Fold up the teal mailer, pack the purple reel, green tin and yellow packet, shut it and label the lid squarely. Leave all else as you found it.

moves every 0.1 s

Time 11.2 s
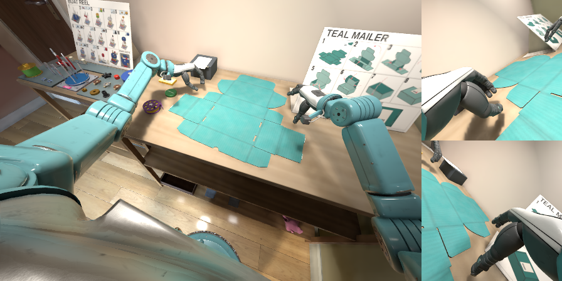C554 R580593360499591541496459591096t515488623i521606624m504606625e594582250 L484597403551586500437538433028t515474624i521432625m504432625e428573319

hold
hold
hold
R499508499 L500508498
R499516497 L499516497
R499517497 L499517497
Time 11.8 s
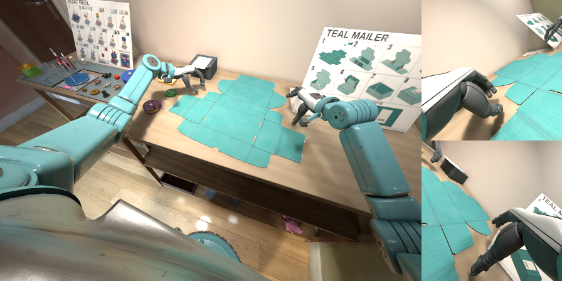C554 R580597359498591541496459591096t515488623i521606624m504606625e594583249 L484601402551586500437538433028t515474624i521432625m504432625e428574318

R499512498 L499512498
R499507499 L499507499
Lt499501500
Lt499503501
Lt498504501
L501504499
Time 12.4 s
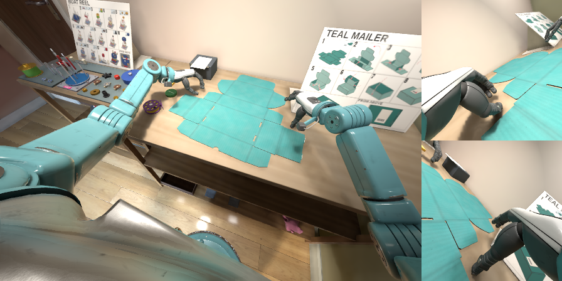C554 R580599359499591540496460591096t514489623i521606624m504606625e594584249 L484603402552586501437539433025t516472624i521432625m504432625e428575318

R499503498t501498500 L500504497t498505501
R498502494 L498503492
R496502487t502497499 L495503484499499500500t498507501
R494501480500499500500 L492503476499498500500t499508501
R493501476500498500500t502497499 L489503470500498500500t499509501
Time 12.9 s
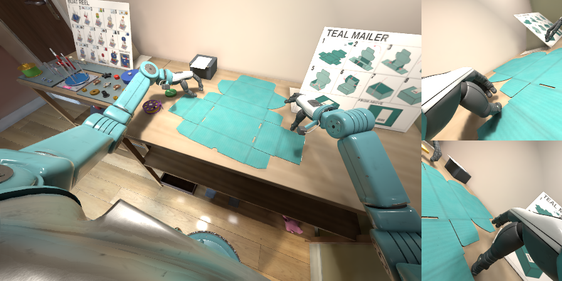C554 R578599354498592540496460591096t515489623i521606624m504606625e595587245 L482603396552586501438538432024t515471624i521432625m504432625e422580313

R493501475500498500500 L489503467
R492501475500498500500 L489503466499499500500t499509502
R492501475500498500500 L490503467499498500500t500509502
R492501475500498501500 L490503467t500509502
R492501475500498501500 L490504466499499500500t500510501
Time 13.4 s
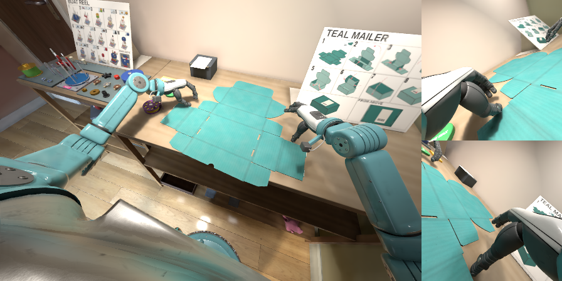C554 R574599340497591540492459591096t516488623i521606624m504606625e598591234 L477602379552586504440539430026t515473624i521432625m504432625e406586299

R493501475500498500500t500498499 L489504466499498500500
R492501474500498500500 L489504466
R492501474500498500500 L490504467499499501500
R493501475500498500500t500499499 L490504468499498501500t499509501
R494501478500498500500 L491504470
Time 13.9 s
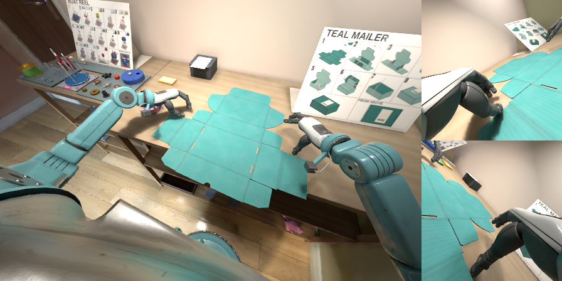C554 R570599327495591541489459591096t515487622i521606624m504606625e601593223 L471602363551586505443539428027t515474624i521432625m504432625e394586285

R494500481t500500499 L492504473499499500500t499510501
R495500486499499500500t500499499 L494504479
R497497491t500497498 L496501486
R500482499t500498500 L499485496
R502467505t500500501 L502470503
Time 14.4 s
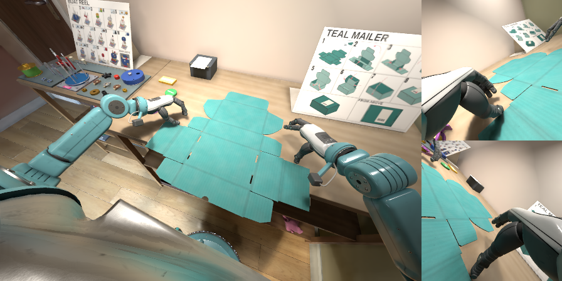C554 R569596320495592540488460591096t515485621i521606624m504606625e602592219 L469600354551586505443538427034t515481625i521432625m504432625e388584278

R502473505t500502502 L502474505t500498500
R501490502t500502502 Lt501493499
Lt501492499
hold
hold
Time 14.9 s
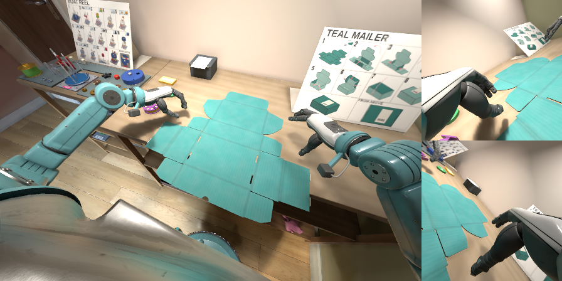C554 R569590321495592540488460591096t515488623i521606624m504606625e604590223 L469594355551586505443538427029t515475624i521432625m504432625e388582281

hold
R500488501496498500500
R500476502492497499500
R500469503491497498500
R499472502491498498500
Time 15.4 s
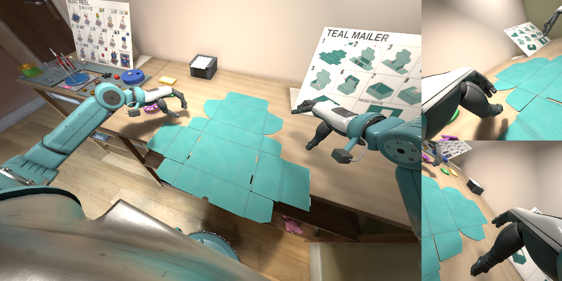C554 R569580322495595530484470594096t515487623i521606624m504606625e606584232 L469594355551586505443538427028t515475624i521432625m504432625e388582281

R500482500494499499500
hold
hold
hold
hold
B495504500
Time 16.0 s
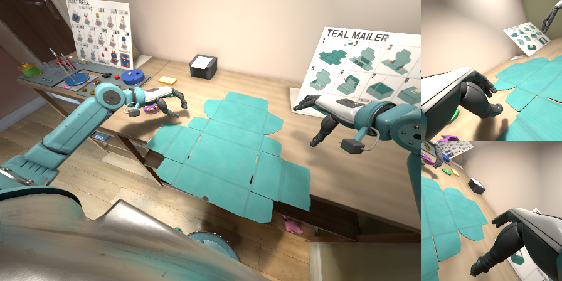C554 R569577322496596526483473595096t515487623i521606624m504606625e607580237 L469594355551586505443538427028t515475624i521432625m504432625e388582281

B485510501
B475518501
R498498499 B466525502
B458530502
B453533502
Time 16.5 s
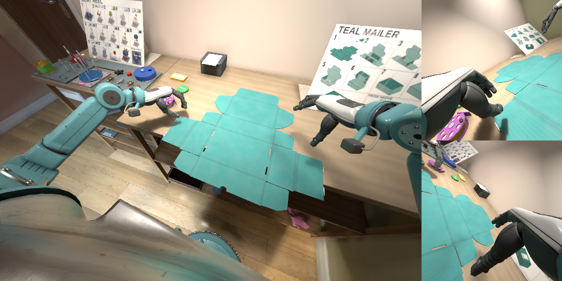C554 R569577322495596526483473595096t515487623i521606624m504606625e607580236 L469594355551586505443538427028t515475624i521432625m504432625e388582281

L499499499 B450535502
B449536502
B450535502
B454533502
B460528502
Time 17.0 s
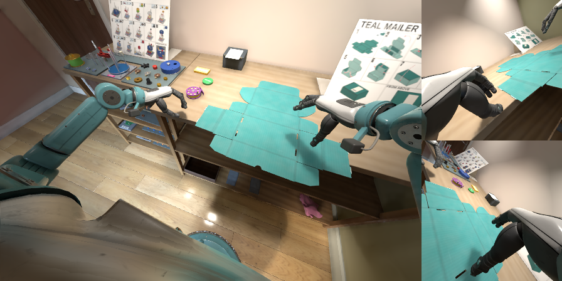C554 R569577322496596526483473595096t515487623i521606624m504606625e607580237 L469594355551586505443538427028t515475624i521432625m504432625e388582281

L501501501500499500500 B468523502
B477517502
B487509501
hold
hold
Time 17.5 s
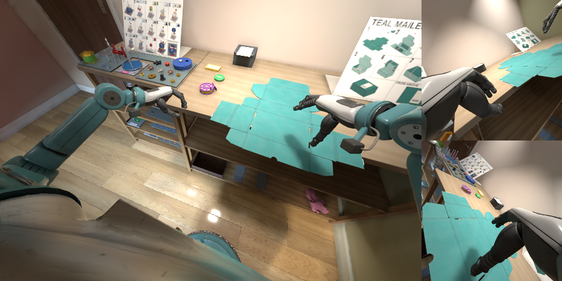C554 R569577322496596526483473595096t515487623i521606624m504606625e607580237 L469594355551586506444538426028t515475624i521432625m504432625e388582281

hold
hold
hold
hold
R504514510496499499500 L517503511496500498500
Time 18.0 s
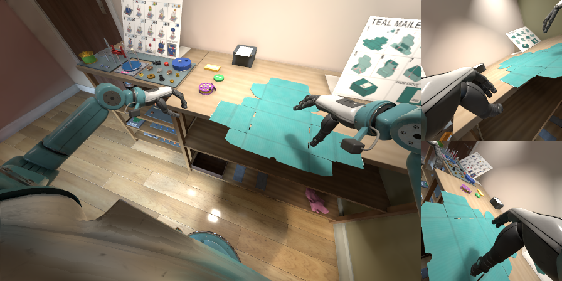C554 R569577322495596526483473595096t515487623i521606624m504606625e607580237 L469594355551586506444538426028t515475624i521432625m504432625e388582281

R508529519491497498500 L533505521492500497500
R510536524489497498500 L541506527491501496500
R510535523489497498500 L541504527491501496500
R509534522489497498500 L540503527491500496500
R509534521490497498500 L541504527491500496500
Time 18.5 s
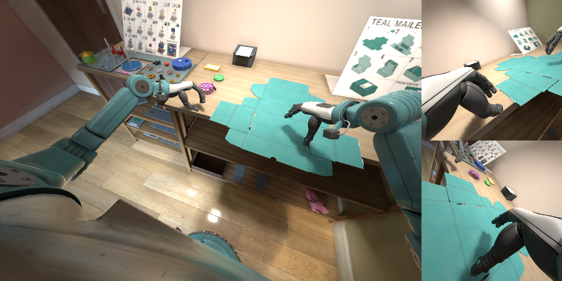C554 R574594332498600508477492597096t515487623i521606624m504606625e603579244 L489596368557582492446530421028t515475624i521432625m504432625e406585299

R506529513494498498500 L541505526491500496500
R502521504500499499500 L541504525491500496500
R499512498507500497500 L541503525491500496500
R499504495513501494500 L541503526491500496500
R498500494517500493500 L541504526491500496500
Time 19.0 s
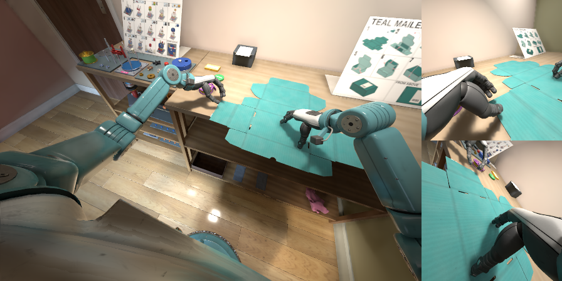C554 R575603335504599511475490596096t515487623i521606624m504606625e601582242 L510598381562575477447520418028t515475624i521432625m504432625e431583313

R498500494517500493500 L539506525491500496500
R499500496514500494500 L532508520492500497500
R499500497510500495500 L524509515494499498500
R499503498509500496500t501501500 L519510514495499499500
R500503498508500497500 L520509511496499499500
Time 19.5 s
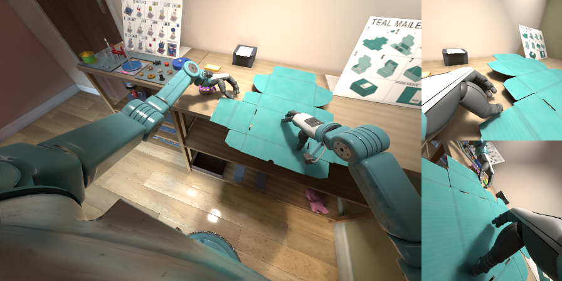C554 R575603334514593533473471592096t515487623i521606624m504606625e602588233 L526601391566568467447511416028t516475624i521432625m504432625e453571321

R500501498506500498500 L522505501498500499500
L523504492
Rt500501500 L523503489
R500500501499500501500 L522502489
R501501502493500504500 L514501493
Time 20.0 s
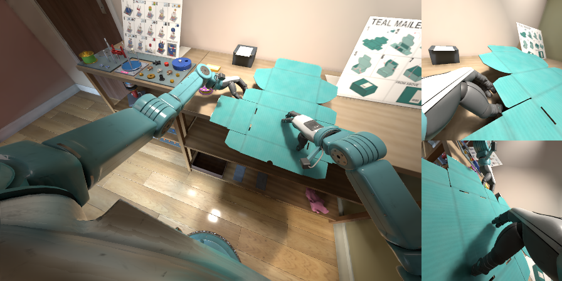C554 R575603334515592537473468591096t515488622i521606624m504606625e602589231 L538603388567566466447510416028t515475624i521432625m504432625e461569320

R502502504487500506500t501502501
R502503505484500507500t501503501 L500500500
R502502505484500507500t501504501
R502502505484500508500
R502504506485500507500t501503500
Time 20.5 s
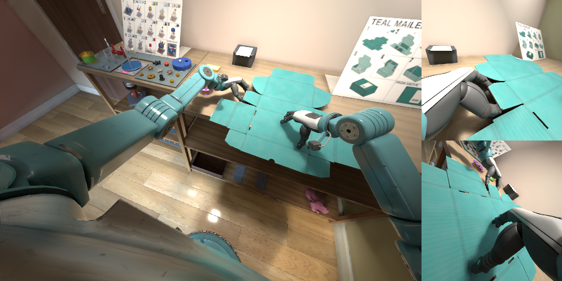C554 R575604335503599511475490596096t516490623i521606624m504606625e602582242 L539603387567566466447509415028t515475624i521431625m504432625e462569320

R502508504490500504500
R501513501t501502500
R500513500t500503501 Li500501500
hold
Rt500504501m500502501
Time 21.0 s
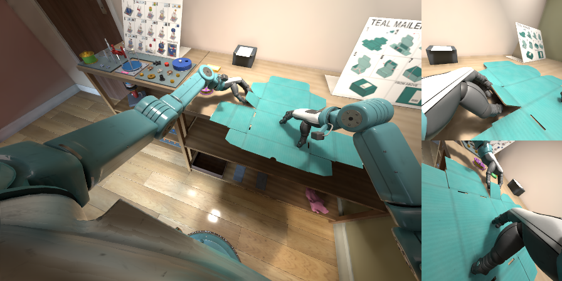C554 R575604336500600503475497597096t516489622i521606624m504604625e601580246 L539603387567566466447510415028t515475624i521431626m504432625e462569320

Li501502500
R501513498m500503501
Rm499504500 Li501503500
Li500503499
hold
Rt500504501 L501500500504503504500
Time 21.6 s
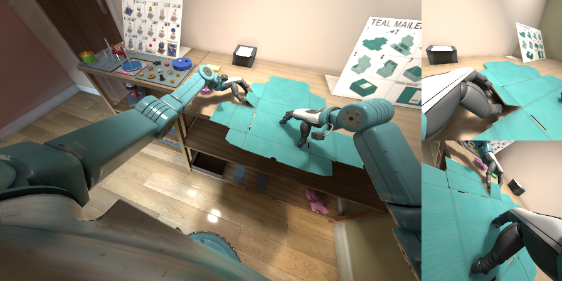C554 R575604336500600503475497597096t516490623i521606624m504605625e601580246 L539603387567566466447510415028t515475624i521432625m504432625e462569320

Rm499504500 L501498499509507509500
L502495497511509512500
Rm500504500 L503493496512509513500
L509487494513509512500i500501500
Rt499504501 L515482492513509512500
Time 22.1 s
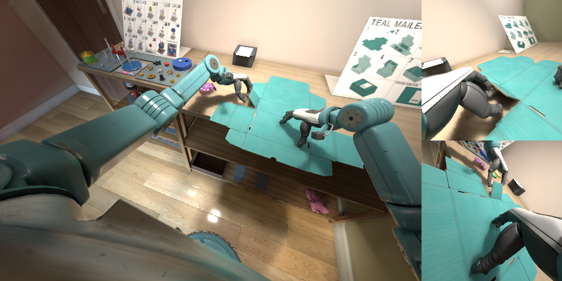C554 R576604336500600503475497597096t516490623i521606624m504607625e601580246 L540601386549582471435513425027t515475624i521433625m504432625e462566322

L520482490513510511500
L522485489513511510500
L522492488512512510500i500499501
Rm500502501 L522497489512512510500
L521501490512512509500i500498501
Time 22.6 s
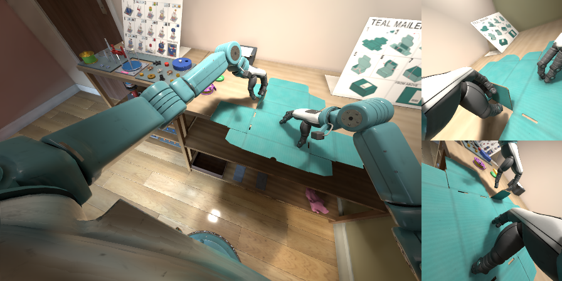C554 R576604336500600503476497597096t516490623i521606624m504607625e601580246 L550594380526596487418514445027t515475624i521433626m504432625e470559322

L520505491512512508500i500498500
L519510491512513508500
L517514492513513508500
Rm500502500 L515517492513513507500i500498500
L512519493513512506500e505501497
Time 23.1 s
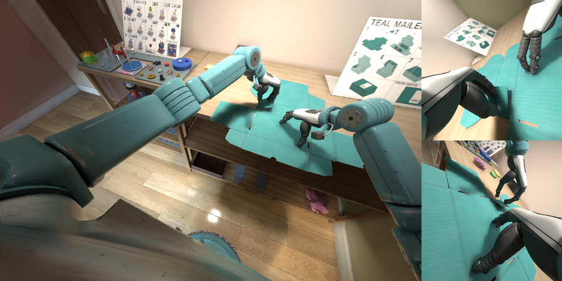C554 R575604336500600503476497597096t516490623i521606624m504607626e601580246 L558599375510599505406512468028t515475624i521432625m504432625e479556318

L507515496509508504500e501500500
L502507500
hold
Li501500500
Rm500501500
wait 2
Rm500501500
hold
Li500501500
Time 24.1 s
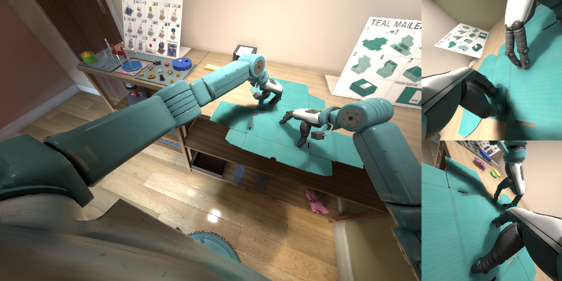C554 R576604336500600503476497597096t516490623i521606624m504607625e601580246 L560602374508599513404511476028t515475624i522431625m504432625e480556318

hold
hold
hold
hold
Rm501500500 Li499501500
hold
hold
Rm500500501
hold
hold
Rm500499501
hold
Li501500500
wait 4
L496495504495495498500
L491487508489490495500
L487483510486488493500
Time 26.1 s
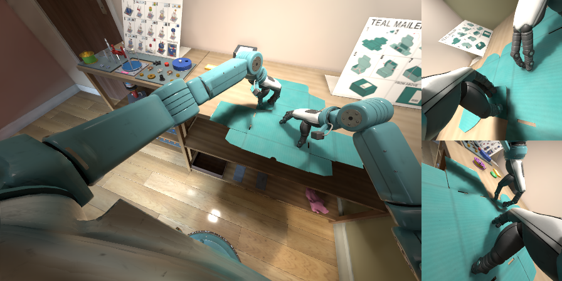C554 R575604336500600503476497597096t516490623i521606624m504607625e601580246 L558599375511599506406512468028t515475624i522432625m504432625e478556319

Rt499504501 L487485510486488493500
L485490510487488493500
L483494511488487492500
L481497512488487491500
L481498512488489491500
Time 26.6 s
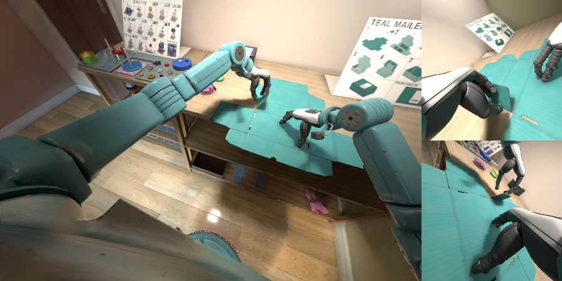C554 R575604336500600503476497597096t516489623i521606624m504607625e601580246 L551594379524596489416515447028t515475624i522432625m504432625e468558323

L484498510492493493500
L487498508498499496500
Rm501499500 L490496506506505499500
L493495504511510502500
Rt498504500 L497492502513513503500
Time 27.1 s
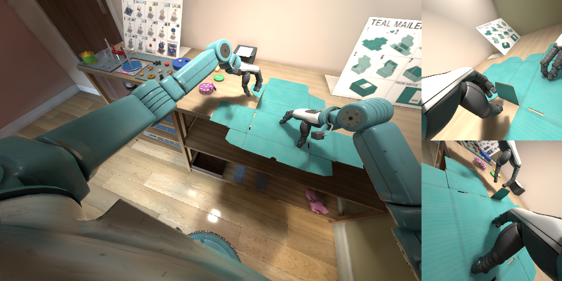C554 R576604336500600503476497597096t516490623i521606624m504607625e601580246 L543591383531594488418520446028t515475624i522432625m504432625e462560324

L499490501514514503500
L502489500514514503500
Rt498504501 L505490499514514503500
Rm500498502 L509492497514513502500
L512495496514513502500
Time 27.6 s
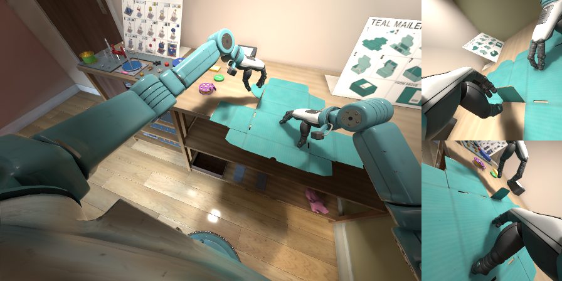C554 R575604336500600503476497597096t516489622i521606624m504607625e601580246 L544586383526597504408526472028t515475624i522432625m504432625e463558325

Rm500498502 L513498495513513503500
L513501495513514503500
L511503497514514503500
L510504497514513503500
L508503498514513503500
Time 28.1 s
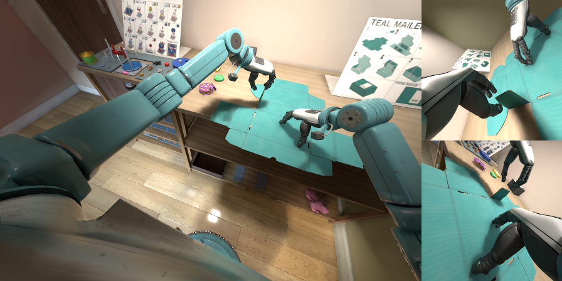C554 R575604336500600503476497597096t515489623i521606624m504606626e601580246 L550585381524594524403524505028t515475624i522432625m504432625e467556324

Rm500498500 L506501499513513503500
L504498500513513502500
L503497500513513502500
L502499500508508502500
hold
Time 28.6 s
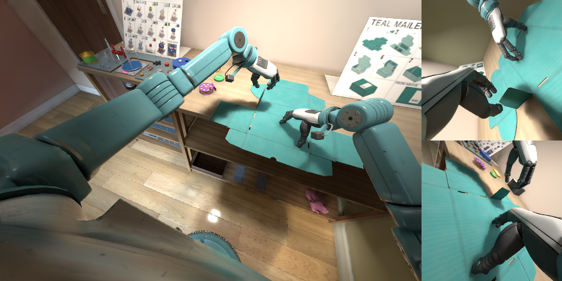C554 R575604336500600503476497597096t515489623i521606624m504606625e601580246 L552584381527588539406516530028t515475624i522432625m504432625e468556323

Rm501498501
hold
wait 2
L501502502
L502502503
hold
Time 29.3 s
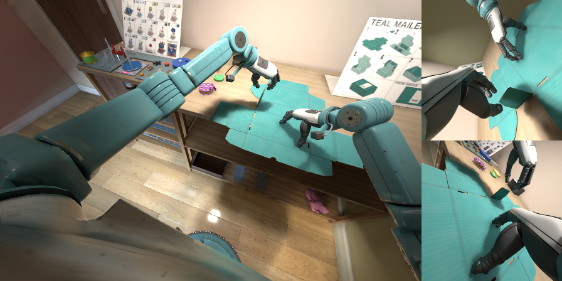C554 R575604336500600503476497597096t515489623i521606624m504607625e601580246 L552584381527588539406515530028t515475624i522432625m504432625e469555323

hold
hold
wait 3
L502511501499499500500t500497500i500503500m500504500
L505520500499497500500t500496500i500505500m500505500
L506524500498496500500t500496500m500505500
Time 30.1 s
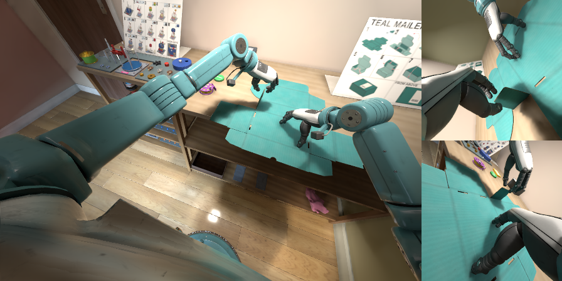C554 R575604336500600503476497597096t515489623i521606624m504607625e601580246 L553589381526589539405516528021t515472624i522435625m504436625e470557323

L506522500498497501500t500496500i500505500m500505500
Rm500497502 L504514501t500496500i500505500m500505500
L502506501500499500500i500505500m500505500
Lt500496500i500505500m500505500
Lt500496500i500505500m500505500
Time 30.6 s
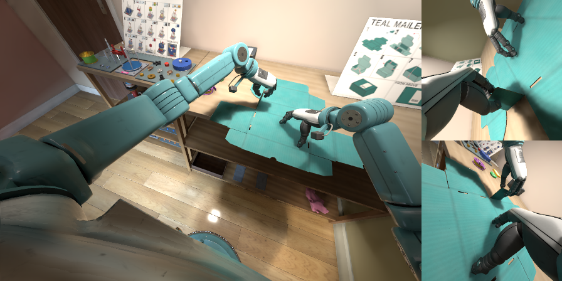C554 R575604336500600503476497597096t515489623i521606624m504606626e601580246 L555593381525589538404516525009t515466624i522442626m504443626e471559321

Lt500496500i500506500m500506500
Lt500496500i500506500m500506500
Rm500498500 Lt500499499i499502499m500501499
Lt500495498i499502498m500501498
Lt501491497i499503498m500502498
